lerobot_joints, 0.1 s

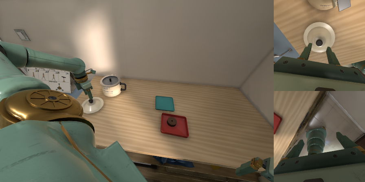R joints 104 41 -103 122 -117 96 -130, 382 -152 190, 0 0 -100, 0 -100 0, 110. L joints 57 112 -88 99 118 -65 5, 200 636 102, -1 0 -100, 7 -100 0, 50. Torso joints 383. Base. Head 48 42. Camera 107 62 577, 50 55 -67, 74 -67 0
{"right_j1.pos": 103.8, "right_j2.pos": 41.3, "right_j3.pos": -103.1, "right_j4.pos": 121.9, "right_j5.pos": -117.3, "right_j6.pos": 96.3, "right_j7.pos": -129.5, "right_grip.pos": 100, "left_j1.pos": 57.2, "left_j2.pos": 112.4, "left_j3.pos": -88.0, "left_j4.pos": 99.2, "left_j5.pos": 117.9, "left_j6.pos": -65.3, "left_j7.pos": 5.4, "left_grip.pos": 45, "t1.pos": 382.9, "forward.pos": 0.0, "left.pos": 0.0, "turn_left.pos": 0.0, "pan.pos": 47.9, "tilt.pos": 41.9}

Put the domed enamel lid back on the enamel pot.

{"right_j1.pos": 103.8, "right_j2.pos": 41.2, "right_j3.pos": -103.1, "right_j4.pos": 121.8, "right_j5.pos": -117.3, "right_j6.pos": 96.3, "right_j7.pos": -129.5, "right_grip.pos": 100, "left_j1.pos": 57.0, "left_j2.pos": 111.3, "left_j3.pos": -89.2, "left_j4.pos": 98.3, "left_j5.pos": 117.1, "left_j6.pos": -63.6, "left_j7.pos": 4.9, "left_grip.pos": 45, "t1.pos": 382.9, "forward.pos": 0.1, "left.pos": 0.0, "turn_left.pos": 0.0, "pan.pos": 47.8, "tilt.pos": 41.9}
